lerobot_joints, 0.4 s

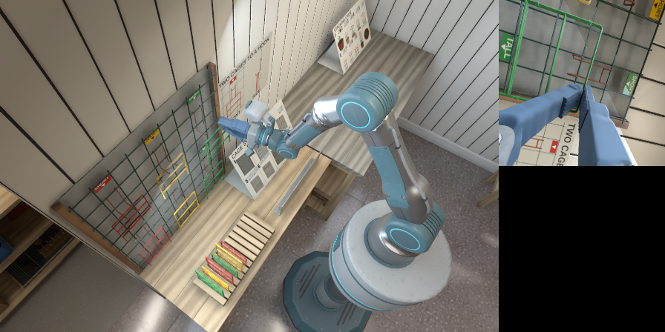R joints 6 36 124 -20 -71 97, 711 7 570, 98 22 0, 0 0 100, 2. Torso joints 419. Base. Camera 254 536 1467, 27 -42 -87, -82 -57 2
{"j1.pos": 6.2, "j2.pos": 36.3, "j3.pos": 123.5, "j4.pos": -20.2, "j5.pos": -71.2, "j6.pos": 96.8, "grip.pos": 2, "t1.pos": 419.2, "forward.pos": 0.0, "left.pos": 0.0, "turn_left.pos": 0.0}

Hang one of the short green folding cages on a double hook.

{"j1.pos": 5.5, "j2.pos": 39.9, "j3.pos": 116.3, "j4.pos": -19.8, "j5.pos": -67.7, "j6.pos": 97.9, "grip.pos": 0, "t1.pos": 419.2, "forward.pos": 0.0, "left.pos": 0.0, "turn_left.pos": 0.0}
